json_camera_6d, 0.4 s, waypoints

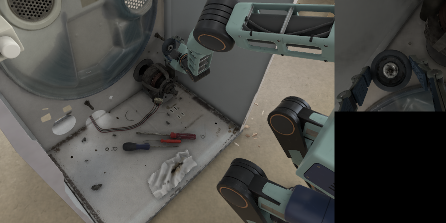R 16 -279 1122, -32 -48 82, -46 83 31, 74. Camera 1020, 0 -61 -79
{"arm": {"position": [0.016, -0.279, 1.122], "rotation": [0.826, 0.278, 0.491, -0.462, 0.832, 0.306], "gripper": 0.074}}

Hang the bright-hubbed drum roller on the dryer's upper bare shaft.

{"arm": {"position": [0.011, -0.291, 1.131], "rotation": [0.835, 0.161, 0.526, -0.412, 0.818, 0.402], "gripper": 0.065}}
